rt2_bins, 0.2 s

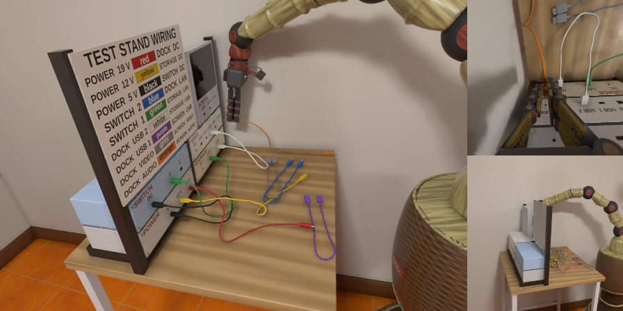R 656 -430 159, 19 -3 -98, 18 98 0, 9. Base. Camera 515 573 549, 14 -87 -48, -99 -10 -10

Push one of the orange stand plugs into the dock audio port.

0 133 127 124 129 127 129 255 128 128 128
